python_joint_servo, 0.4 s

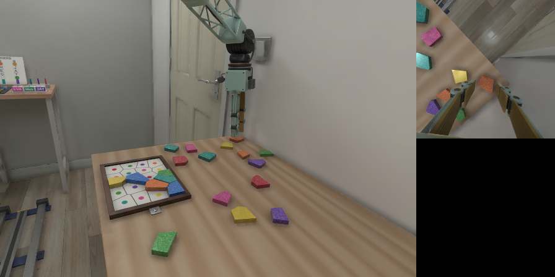R joints -25 71 41 -6 67 -101, 1026 442 55, 6 -7 -100, 78 63 0, 64. Torso joints 154. Camera 470 -276 356, 47 81 -37, 88 -48 7
arm.servo_j([-0.445, 1.244, 0.715, -0.097, 1.162, -1.769])
arm.gripper.move(0.064)
torso.move(0.154)

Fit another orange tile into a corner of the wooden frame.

arm.servo_j([-0.445, 1.258, 0.718, -0.097, 1.144, -1.767])
